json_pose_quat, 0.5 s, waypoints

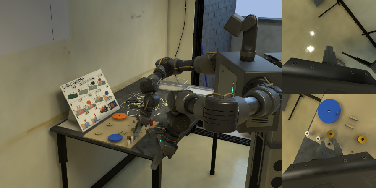R 517 -307 48, 43 3 -90, 5 -100 -1, 26. L 507 290 202, 42 0 -91, 0 -100 0, 0. Base. Camera 699 1454 925, -11 -93 -34, -99 12 0
{"right": {"position": [0.517, -0.307, 0.048], "rotation": [0.009, -0.975, -0.026, -0.219], "gripper": 0.026}, "left": {"position": [0.507, 0.290, 0.202], "rotation": [0.002, -0.977, 0.000, -0.215], "gripper": 0.000}, "base": [0.000, 0.000, 0.000]}

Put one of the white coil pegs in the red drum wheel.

{"right": {"position": [0.517, -0.307, 0.041], "rotation": [0.005, -0.975, -0.027, -0.219], "gripper": 0.000}, "left": {"position": [0.507, 0.291, 0.202]}}
